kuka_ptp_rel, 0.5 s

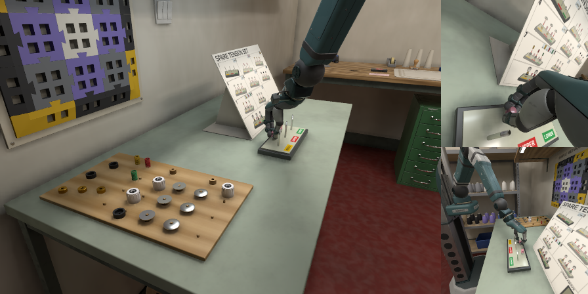R joints 49 45 107 -9 0, 450 -426 43, 0 0 -100, 65 -76 0, 5, tips 15 36 124, 24 55 125, 6 56 125. Torso joints 655. Base. Camera 316 395 375, 32 -85 -42, -93 -36 0

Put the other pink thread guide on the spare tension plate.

PTP_REL {A1 0.00, A2 0.06, A3 -0.06, A4 0.01, A5 0.00}
GRIP(9.0)
SET_thumb({thumb_x -0.5, thumb_y -14.9, thumb_z 4.0})
SET_index({index_x 1.3, index_y 8.3, index_z 1.9})
SET_middle({middle_x 0.6, middle_y 9.8, middle_z 3.2})
